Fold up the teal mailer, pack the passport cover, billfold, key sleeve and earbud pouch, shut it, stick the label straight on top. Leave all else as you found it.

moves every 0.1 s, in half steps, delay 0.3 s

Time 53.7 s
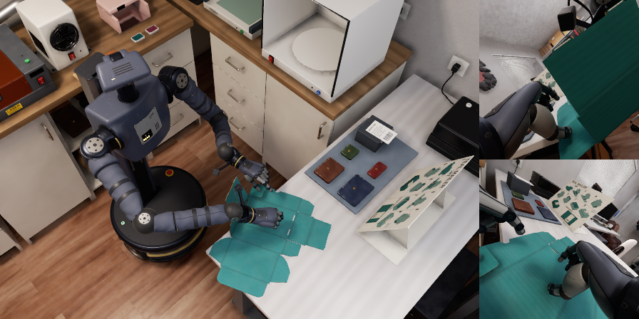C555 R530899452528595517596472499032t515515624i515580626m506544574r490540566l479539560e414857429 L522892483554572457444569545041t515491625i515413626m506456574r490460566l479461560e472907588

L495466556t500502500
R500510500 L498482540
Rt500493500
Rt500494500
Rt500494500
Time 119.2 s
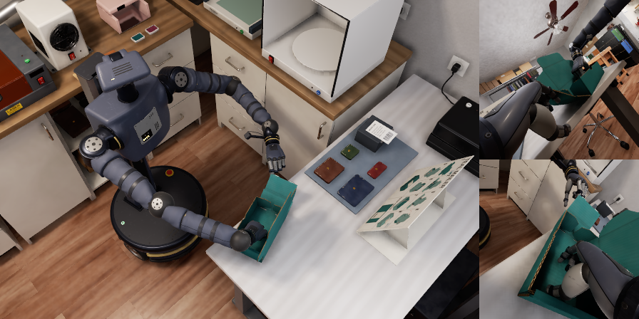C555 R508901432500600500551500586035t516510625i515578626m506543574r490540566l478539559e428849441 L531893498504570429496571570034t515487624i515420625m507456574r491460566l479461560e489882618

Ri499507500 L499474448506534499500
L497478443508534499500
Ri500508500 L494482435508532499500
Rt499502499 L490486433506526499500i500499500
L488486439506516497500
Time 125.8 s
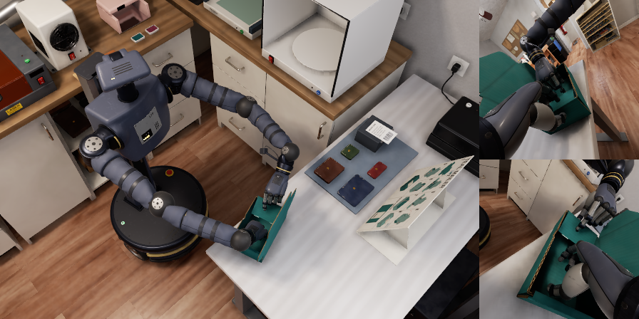C555 R508901433500600500551500586034t516513625i515581625m506543574r490540566l478539559e429849441 L526891466487596473542530586010t515462623i515418625m507456571r490459563l478461557e506860565

L497512492530500485500
L497514492530500485500
L499514492529500487500
Rt499499500 L499512494519500492500
Lt501492498i500504500r500500499l501499499
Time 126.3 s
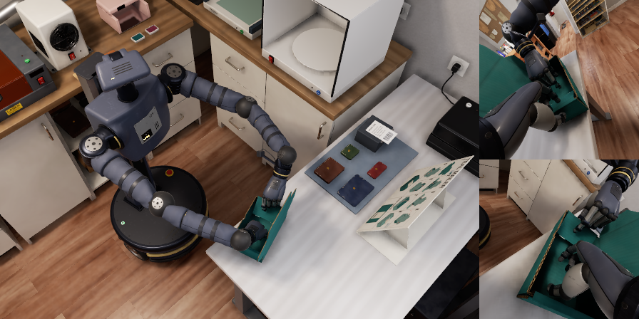C555 R508901433500600500551500586034t515513625i515581625m506543574r490540566l478539559e429849441 L526892466498600495545505589008t515462623i515422625m507456571r490459563l478461557e506854559

Rt499498500 Lt501490498i500505500m500500499
Lt502489497i500506499
Lt502488496i501508499r500500499l500500499
Lt502487496i501509499m500500499
L501510494t502486495i501510499r500499499
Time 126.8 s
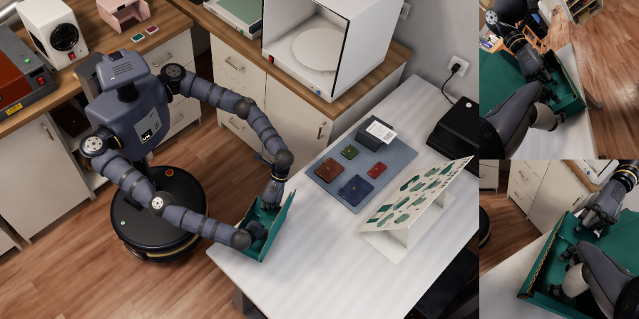C555 R508901433500600500551500586035t515513624i515581625m506543574r490540566l478539559e429849441 L526892466503600505545494589006t515461623i515423625m507456570r490459562l479460556e505850554

L501510494t503485495i501510499m500500499r500499499l500500499
Lt502485494i501511498m500500499r500499499
Lt502483494i501511498r500500499
Lt502483493i501512498m500500499r500500499
Lt503482493m500500499r500500499l501500499
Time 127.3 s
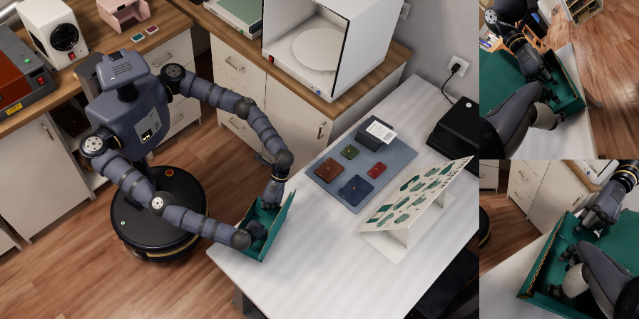C555 R508901433500600500551500586035t515512624i515581625m506543574r490540566l478539559e429849441 L526892466503600506545494589004t515460623i515426625m507456569r490459561l478460555e505850553

Lt503481492i502512498r500500499
Lt503480491i502512497m500500499l500499499
Lt503480491i502512497m500500499r500499499
Rt499499499 Lt503480491i501513497m500500498
L498506496491502507500t503479490i501514496r500499499l500500499
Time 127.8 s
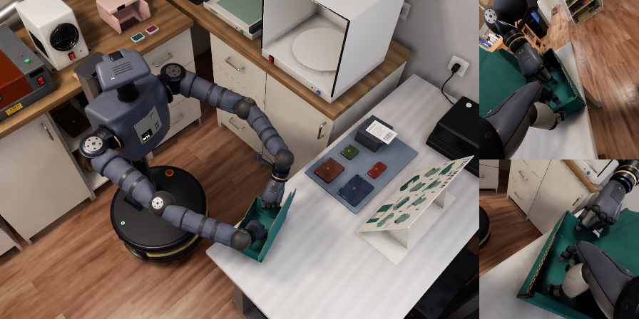C555 R508901433500600500551500586035t515512624i515581625m506543574r490540566l478539559e429849441 L526892466504600506545493589000t516458623i516430625m507456567r490459560l479460554e505850553

L502502500481502512500t503478490i501515496
Rt500501500i500501501 L504500502475500512500t503477489i502517495r500500499
L504498502475500512500t504474488i503521494
Rt501501501 L504496502475500514500t503474488i503522493m500499499r500500499
L504494502477500514500t503474487i503524492
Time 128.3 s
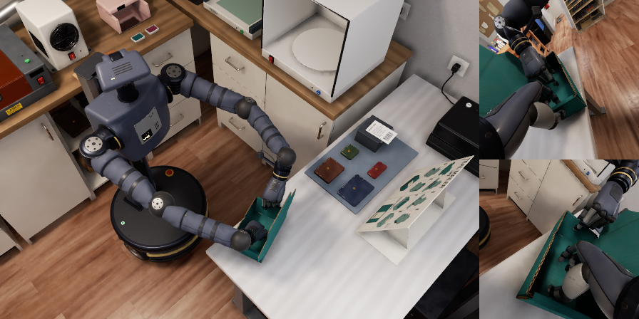C555 R508901433500600500551500586036t514511624i515580625m506543574r490540566l478539559e428849441 L526892467498600497545504589000t516456622i515429624m507456565r490458559l478459553e505852556

L504494500483500508500t504473486i503525491r499500499l500499499
Lt504473485i504526491m500500499
Ri500502500 Lt505472484i505527490r500499499
hold
Lt504471483i503528489m500500499r500499499l501500499
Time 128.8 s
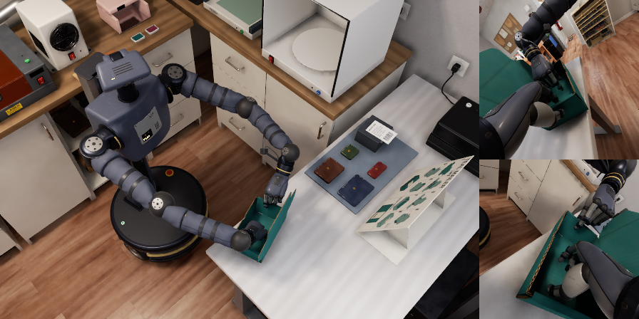C555 R508901433500600500551500586035t515512624i515580626m506543574r490540566l478539559e428849441 L527892467489597479544524587000t515454623i515430624m507455565r490458558l478459552e506859563

hold
hold
L498496496511500495500t502485493i502515496e505478492
Ri500502501 L496500496523500488500t501500500i501500500m500500501l500500501
Rt500501500 L497500494529498487500t501502500i501498500
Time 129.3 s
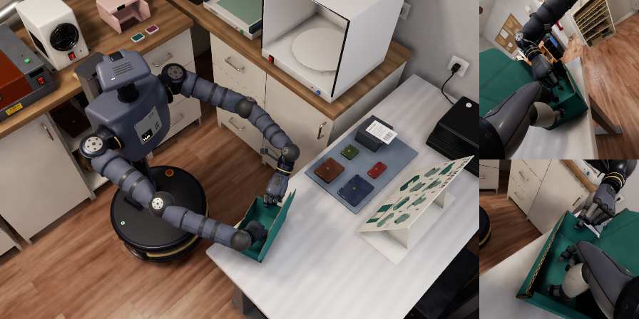C555 R508901433500600500551500586035t515512624i515581625m506543574r490540566l478539559e428849441 L527892467490597479544524587000t516454623i516430625m507455563r490457556l478458551e506859564

Ri500503501 L497502492529498487500t501502500i501497500
Ri500503500 L499504492530500485500t502502499i502497500
L499506492530500485500t501509500i501495501m500501502r500500502l500500502
L499508492530500485500t501518500i500494501m500501505r500502506l500502504
L499510492529500487500t499520501i498494501m500501507r500501504l500501503
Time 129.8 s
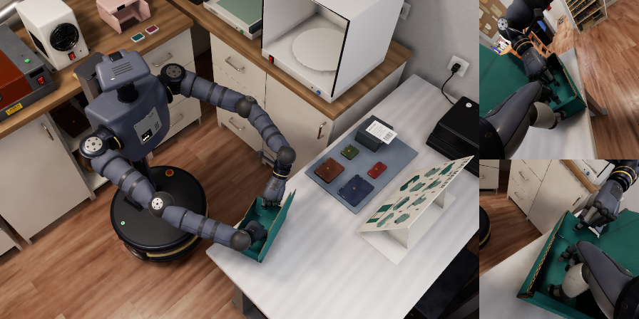C555 R508901433500600500551500586035t515512624i515581626m506543574r490540566l478539559e428849441 L526891467500600500545500589003t515459624i516426625m507455564r490457557l478458552e506852558

Rt500499500 L499510492527500487500t499512501i498496500m500500506r500503504l501502505
L501510492525500488500t499503501m500500505r500502504
L501510494515500491500i498499499
Ri500502500 L501512494i499500500m500500502r500500502l500500502
L503516494r500500502
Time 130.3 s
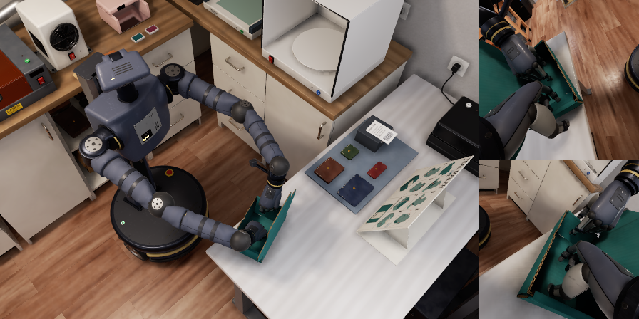C555 R508901432500600500551500586035t515513624i515582625m506543574r490540566l478539559e428849441 L525893466513596526543471585026t516478624i515418626m507456571r490459562l478460557e501844545

L502516496
L502518498i500502500r500500501
L502518500l501500500
L504514500i501503500
hold
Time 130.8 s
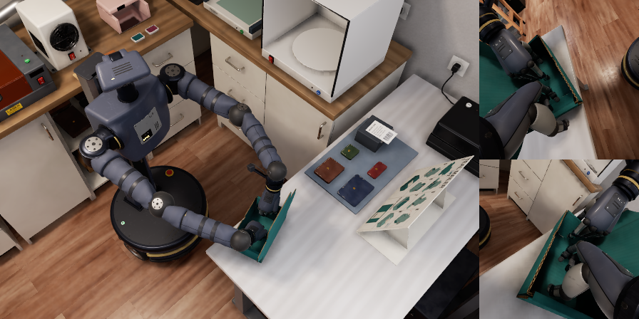C555 R508901433500600500551500586035t515512624i515581625m506543574r490540566l478539559e428849441 L525895465516594530542466584025t515476625i514417625m507456574r490460566l478461559e499844540

Lm499500502
L504506500
hold
hold
hold
Lm500501502
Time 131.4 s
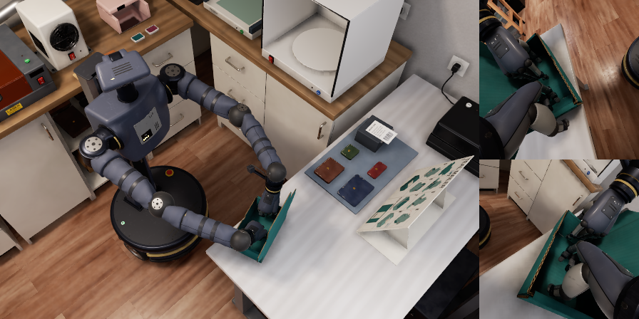C555 R508901433500600500551500586035t515513624i515582625m506543574r490540566l478539559e428849441 L525897465516594530542466584023t515476625i515420625m506457574r490460566l479461559e499845540

hold
Ri501501501
Lm501500501
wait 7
Lm499500500
hold
hold
Ri500502500
hold
hold
hold
hold
Lm501501501
Ri500501500
hold
hold
Ri500501501
hold
hold
Lm499500500
hold
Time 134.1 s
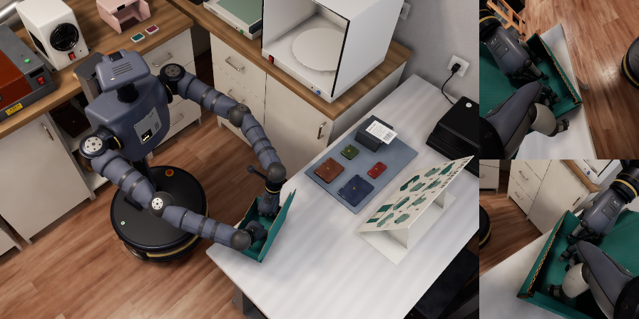C555 R508901433500600500551500586035t515512624i515581625m506543574r490540566l478539559e429849441 L525897465516594530542466584023t515476625i515420625m507457574r490460566l479461559e499845540

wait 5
Lm501500501
hold
hold
Rt501500500i501501500
hold
hold
Ri500501500
hold
Lm499501501
hold
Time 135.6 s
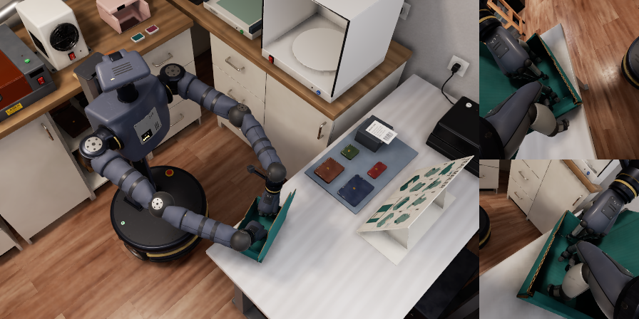C555 R508901433500600500551500586035t515512624i515582625m506543574r490540566l478539559e429849441 L525897465516594530542466584023t515476625i515420625m507456574r490460566l479461559e499845540

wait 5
Rt500501500
Lm501500500
hold
hold
Ri500500501
hold
Li501500501
hold
hold
Lm499500500
Ri501501500 Li500500499
hold
Li499501499
Lm500500501
Rt500500501
hold
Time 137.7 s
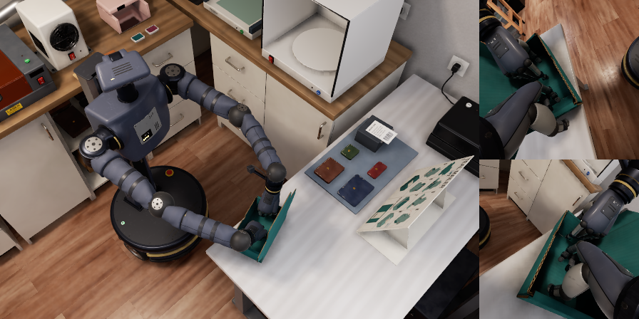C555 R508901433500600500551500586035t515513624i515581625m506543574r490540566l478539559e428849441 L525897465516594530542466584024t515476625i516419626m506456574r490460566l479461559e499845540

hold
Rt500499500i500500501 Lm501501501
hold
hold
hold
hold
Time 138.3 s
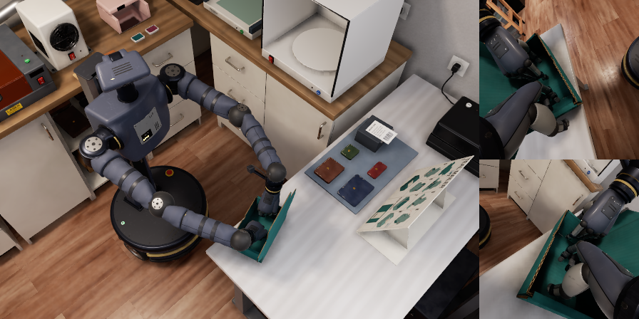C555 R508901433500600500551501586034t515513625i515581626m506543574r490540566l478539559e429849441 L525897465516594530542466584024t515476625i515419625m506456574r490460566l479461559e499845540

Rt500499499i500501500
Li500502500
hold
Lm499500501
Rt500501500
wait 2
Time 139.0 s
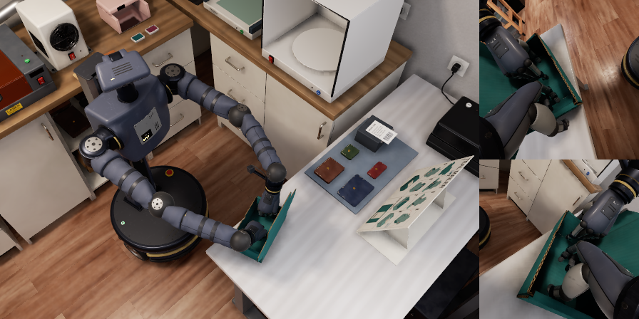C555 R508901433500600500551499586036t515512624i515581625m506543574r490540566l478539559e428849441 L525897465516594530542466584023t515476625i515420625m506457574r490460566l479461559e499845540

hold
hold
Li501501501
Ri501501500
Lm501500501
hold
hold
Rt500500501 Li500501499
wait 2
Li499501500
Rt499499500
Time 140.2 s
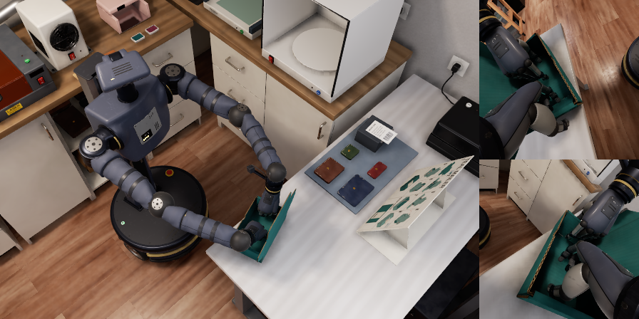C555 R508901432500600500551500586035t515513624i515582625m506543574r490540566l478539559e428849441 L525897465516594530542466584023t515476625i516420626m507456574r490460566l479461559e499845540

Lm499501501
Ri500500501 Lt500498500m499500500
Lt499495500
Li501500500
Lt500495500
Lt500495500
hold
Lt500496500
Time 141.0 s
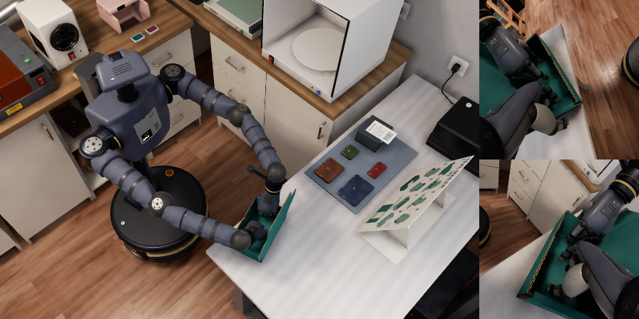C555 R508901433500600500551500586035t515512625i515581626m506543574r490540566l478539559e428849441 L525897465516594530542466584020t515473625i515420625m506456574r490460566l479461559e499845540

Lt500499499i500501500
Ri500501500 Lt501485495i501516498m501500498r500499498l500500499
Lt503473488i503529493m501500497r500500497l500500497
Lt504467484i504536489
Li504531490m500500497r500500497
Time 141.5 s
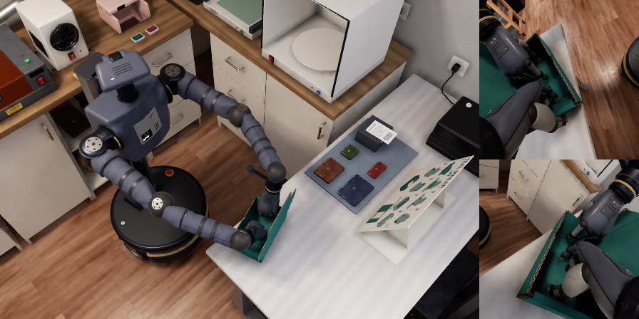C555 R508901433500600500551500586035t515512625i515581626m506543574r490540566l478539559e428849441 L525897465516594530542466584015t515468624i515420625m506456574r490460566l479461559e499845540

Lt504467484i504529490m500500497r500500497l501499498
Lt504467484i503523492m500500497r500499498l501499498
Rt499499499 Lt504467483i501516494m500500497r500499498l501499498
Lt505467482i500509496m500500497l500500498
Li500510496m500500497r500499498l500500498
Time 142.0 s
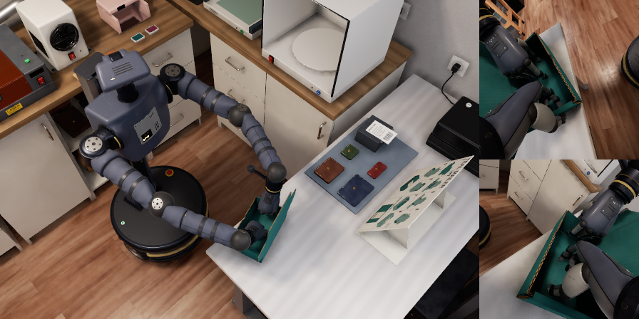C555 R508901433500600500551500586035t515512625i515581625m506543574r490540566l478539559e429849441 L525897465517594530542465584000t516463623i519442622m507455570r490458562l479460556e499845540

Lt505469484m500500497r500499498l500500498
Rt501501500i501502500 Lt505471485m500500497l500499498
Rt501501501 L501500494498498502500t505470484m500500497r500501498
L501498492496496504500t505468482i501510496l500499499
L499494492494496503500l500499499
Ri500502501 L499490492492498503500t506469483r500501498
L501488492490498503500
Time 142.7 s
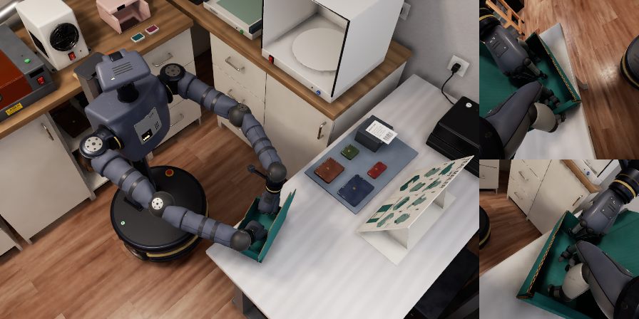C555 R508902433500600500551500586035t515512624i515581625m506543574r490540566l478539559e428849441 L525897465516594531542466584000t515461623i517442622m506453567r490455558l479459552e499845540

Ri500503501 L501486494489500505500t506468483i502510497
L499486494492500503500t506467482m500502499
R496520498 Lm500502499
hold
Lt507467481m500502499
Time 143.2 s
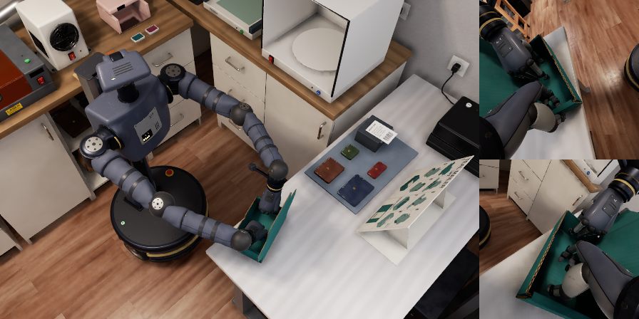C555 R509901433500600500551500586035t515512625i515581625m506543574r490540566l478539559e428849441 L525897465512596526542471586000t515462623i517442622m506451566r490457556l478458551e500846543

hold
Ri500504501
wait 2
L502488498483500508500
L504484500470502515500e522516546
Ri500504500 L506484505466502517500i501509496m500502500e523518552
L508486505466500517500t507467482m500502500
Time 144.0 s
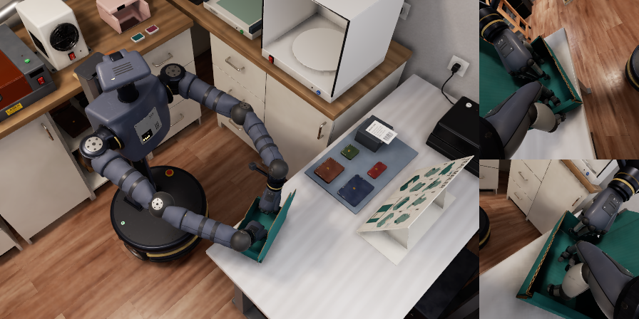C555 R508901432500600501551499586035t515512625i515581626m506543574r490540566l478539559e428849441 L525896465512596525542472586000t515461623i517442622m506451567r490457556l478458551e501846544

Ri500502500 L506492505475498514500i501507497
L504496500i501505498
L502500500491498507500t507463480
Ri500499500 L502502498t507463479m500504498
Rt500499500i501498500 Lt507463480i500505498
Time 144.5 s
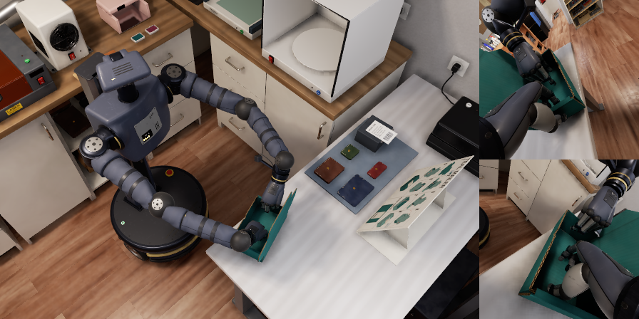C555 R509901433500600501551499586036t515513625i515584626m506543574r490540566l478539559e428849441 L526895465502600501546498589003t515464624i518445621m506447570r490457556l478458551e505852555

L502500498496498504500t507465481
Ri501497500 Lt508464480
Li501504498
Ri501496501 Lt508463480
L502504498500498504500
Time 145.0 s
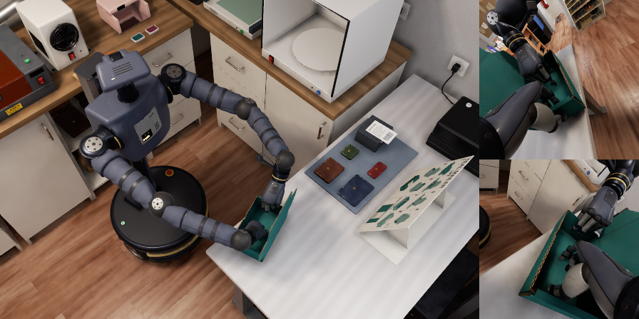C555 R509901433500600500551500586036t515512624i514584625m506543574r490540566l478539559e428849441 L526896465500600498546501589003t515464624i517445621m506447570r490457556l478458551e505853556

L502508498502498502500
Ri502496500 L502512496i500504499
Ri502495500 L502516496502498502500t508463479
Rt501500500 L502520496504500502500t508464481
L504522496
Ri503495500 L504522496502498504500t507465481
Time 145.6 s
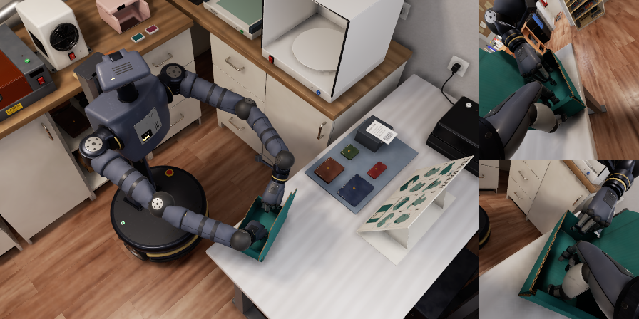C555 R509901433500600500551500586036t514512624i514583626m506543574r490540566l478539559e428849441 L526896465502600499546500589003t516464624i518445621m506447570r490457556l478458551e505853556

Ri503494500 Li500503498
hold
Rt502501500 Lt507465481i500503499
hold
Rt502502500 Li500502500
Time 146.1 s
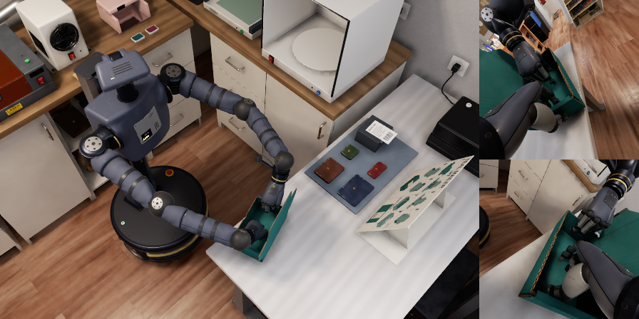C555 R508901433500600500551500586036t514511624i515582625m506543574r490540566l478539559e429849441 L526896465503600501546498589003t516464624i517445621m506447569r490457556l478458551e505852554

L502520496t505473488m500502500
L502514498499498506500t502490497i500501500m500501500
Ri502494501 L504508498497498508500t500501500i500499500m500500501
L504504498495498508500t500502500i500498500
L504500502495498506500t500502499i500496500
Ri501494500 L504494504496498504500t500502499i500496500m500500499
L506488505496500504500t500504500m500502499r500500501l500500501
L505490507498500504500i500501500
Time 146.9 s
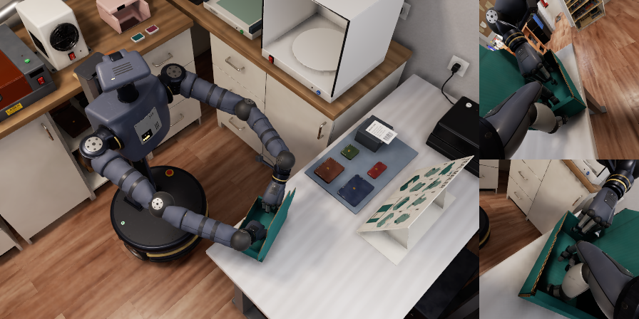C555 R509901433500600500551500586035t516512624i516582626m506543574r490540566l478539559e428849441 L526896465500600499545501589007t517468624i517443622m506447571r490457556l478458551e505853555

Rt500501500 L503492506498500504500t499506500i499500501m500504501r500502502
L504498504i499500501r500502502l500500501
Ri500493500 L506506505m500501501r500501502l500500501
Rt499501500 L504512502t500501500i500502500m500500501
L504516500l500501501
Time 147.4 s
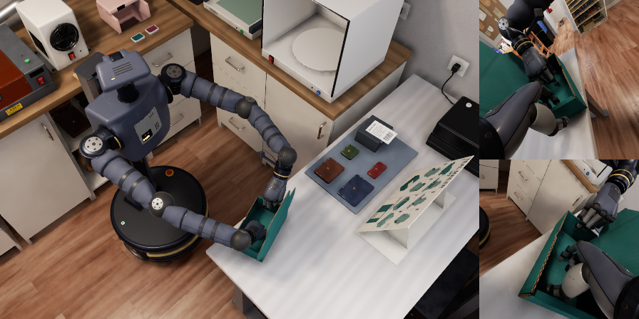C555 R509901433500600500551500586035t516512624i516582626m506543574r490540566l478539559e428849441 L527892467498600495545505589013t516473624i516439623m506450571r490458558l478458552e506853558

L504518500i500504500
Ri501493499 L504520500
L504524500m500501501l501500501
L504526500i501504499l501500501
L504526502m500501502
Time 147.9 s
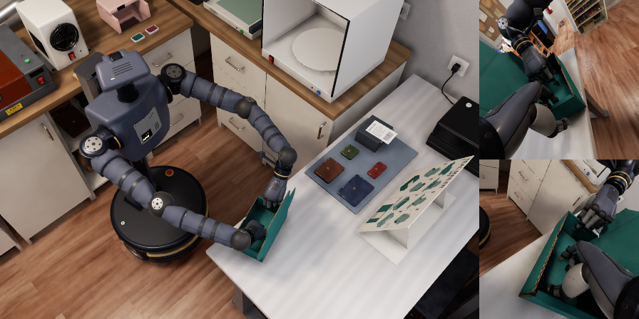C555 R508901433500600500551500586035t515512624i515582626m506543574r490540566l478539559e428849441 L527894467498600494545506589016t516475624i516438624m506450571r490458559l478459553e506854558

Li501503498
hold
Ri501495500
Ri501495501 Li500503499m500501504
hold
Lt500505500i500495500m500503506r500501502l500501501
L506526503t500506501i500490502m500503505r500500502l500500502
Rt500499500 L504528502i499486502m500506508r500500503l500500502
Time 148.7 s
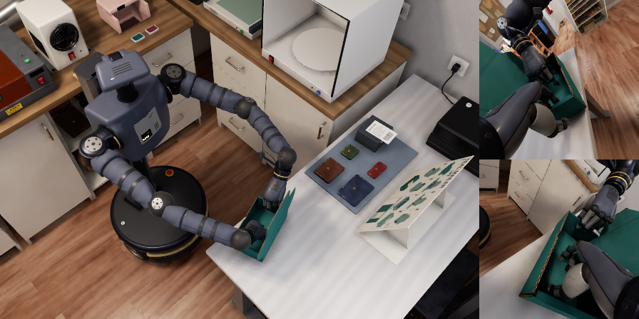C555 R508901433500600500551500586034t515513624i515581625m506543574r490540566l478539559e429849441 L527894466498600494545507589015t516475624i516440623m506450568r490458559l478459554e506855558

Ri501496500 L504530502i499490502m500505506r500500503l500500502
L506532503t499501500m500504506
Rt501499500 L506534505m500503507r500500502l500500502
Lm500503508r500500502
L505534507m500503509
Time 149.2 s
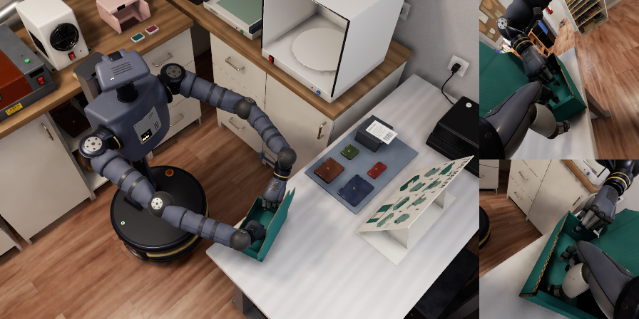C555 R508901433500600500551500586034t515513624i515580626m506543574r490540566l478539559e428849441 L526894466498600493545507589024t516481625i516427625m506455571r490458562l478459556e505855558

Lm500503510r500501501l501501501
Ri501496500 Lr500501501
Lm500501510
Ll500501501
Ri502497500 Lm499499509
R499514494t500504500i501494500 L507534507t500496500i500504500m499498505
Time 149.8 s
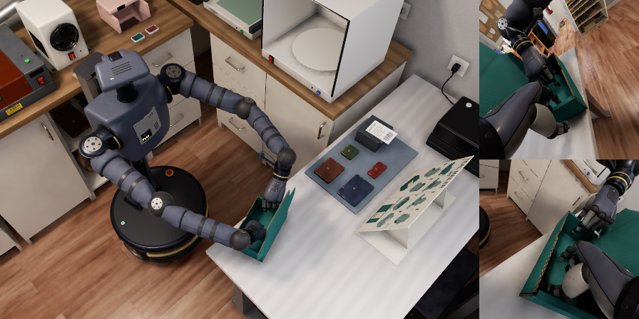C555 R508901433500600500551500586034t515513624i515581625m506543574r490540566l478539559e428849441 L526894466499600493545507589023t515481624i515426625m507459573r490459566l479460559e505854558

R499486494502504500500t500512500i500488500 L507514507502500504500t500495500m500497502
R499452492506506497500t501513499i502486499m500500499r500500499l501500499 L507490509497500506500t500499500i499500500m500497501
R501424494509508495500t502527494i503474494m500500497r500500497l501500497e473474465 L505466507495500506500t501491498i501509498m500499499r500500499l501500499
R496416496509508493500t503536487i505466486 L499442506493502505500t502480495i503520495m500500497r500500497l501500497e507476509
R477426486509508493500t503531488i504471488m500500497r500500497 L495428516492502503500t503470490i504529490m500500497e512472521
R459440470509508493500t498485504i497517505m500500502r500500502l500500502 L496426526492502503500t500505501i499495501m500500501r500500501l500500501e515472532
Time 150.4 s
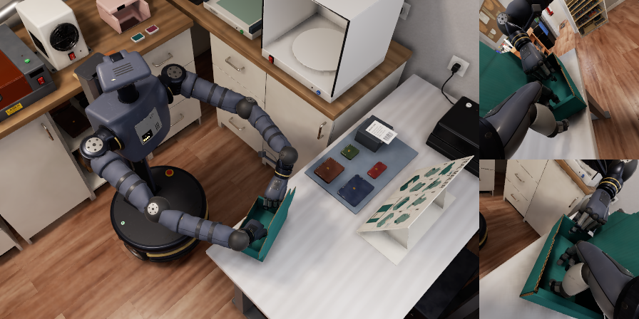C555 R508895432502600503554496584017t516524624i516569625m506543573r490540565l479539559e425849437 L527892467496600493545508589020t515477624i515428625m506457575r490460566l478461560e506854559

R440452454509508493500t499482505r500500502l500500502 L497424530494502503500t498515504l500500502e513476529
R427460447511506493500t499483505m500500502 L497426528496502504500i498484505e508480525
R416472458511506493500m500500502r500500501l500500501 L498454518496502504500t499508502e505488514
R408484477511508493500r500500501l500500501 L499486506
R402496495511508493500
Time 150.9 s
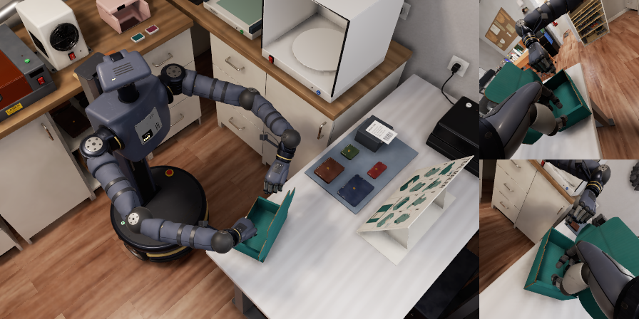C555 R498877425509599510560486579010t515529623i516566625m506543573r490540565l479539558e411846425 L527872472493599486546516587010t515471623i516435624m506457574r490460565l479461559e509848565

R399504511511508493500 L500500500
R396508518511508493500
R396508520511506493500e370512490
R396508520511506493500
R396510520511506493500
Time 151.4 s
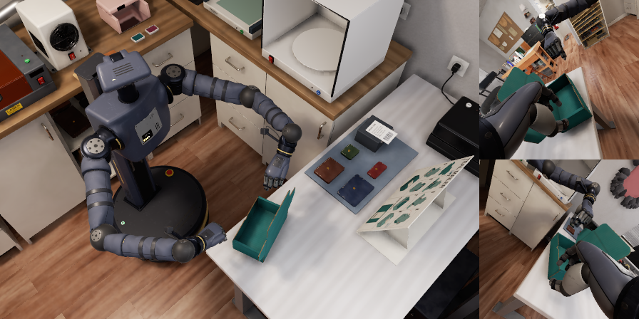C555 R472875422518597518564475572017t515524625i515569625m506543575r490540566l478539559e381853413 L526868474491598484547518586017t515476625i515431626m506457574r490460566l479461559e509846567

R396510520511508493500
R394510520511508493500
R394510518511506493500
R404508517509506493500
R443504511
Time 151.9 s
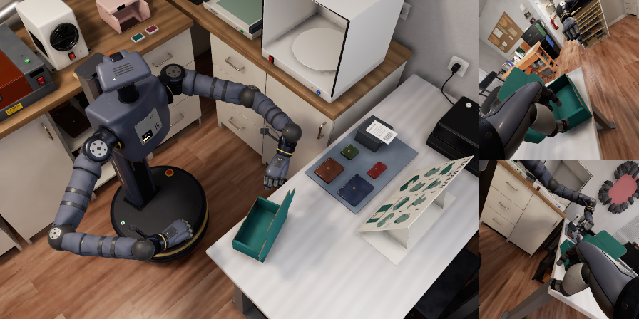C555 R443877428526593525567464565017t515524625i515569625m506543575r490540566l478539559e345852413 L526868474491598484547518586017t515476625i515431626m506457574r490460566l479461559e509846567

hold
R500504498502500500500
R502502498
R500500500
hold
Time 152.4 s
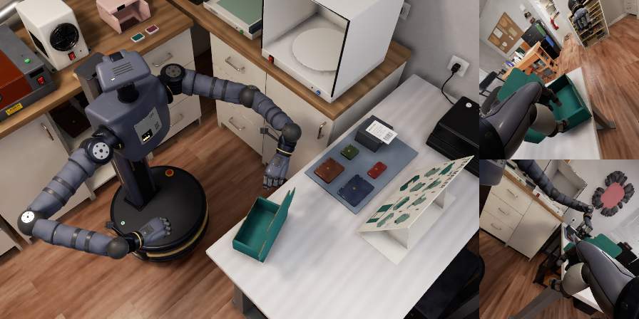C555 R427878431531591528568458561017t515524625i515569625m506543575r490540566l478539559e323839420 L526868474492598484547518587017t515476625i515431626m506457574r490460566l479461559e509846567

hold
L500500500
L500498502
hold
hold
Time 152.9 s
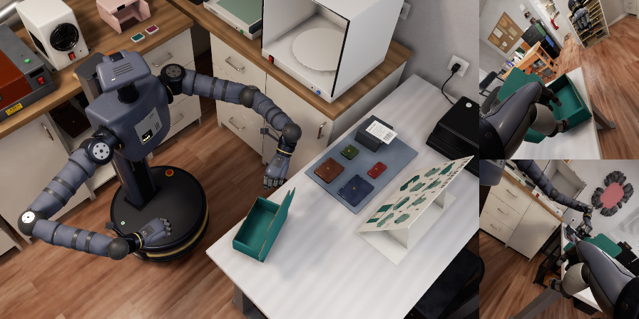C555 R427878431531591528568458560017t515524625i515569625m506543575r490540566l478539559e323839420 L526868474492598484547518587017t515476625i515431626m506457574r490460566l479461559e509846567

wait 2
Lt500505501i499491500m500499504r500500501
Lt499524501i500474498m499490522r499499513l500499503
Lt500545493i501457492m497458540r497481539l499495527
Lt499551484i502450482m498426533r496439546l495464545
Lt500538482i503467486m500427514r496416527l491424529
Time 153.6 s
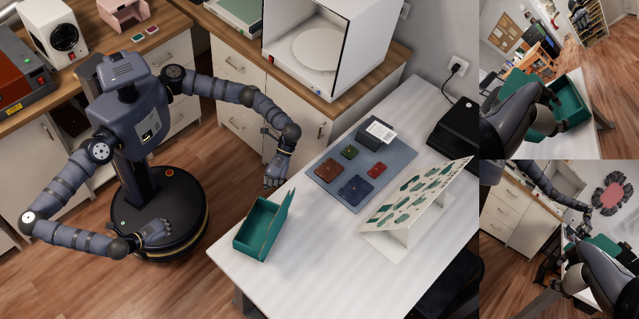C555 R427878431531591528568458560017t515524625i515569625m506543575r490540566l478539559e323839420 L526868474492598484547518587022t515478625i515427626m506456576r490460566l479461559e510846567

Li503484491m499453496r500432504l492421501
Lt501507493i503493495m500482494l494447480
Lt501503497i503496497m500491496r502486492
Ll499494493
R500494500e500492500 L500494502i501499499r500494497e500492502
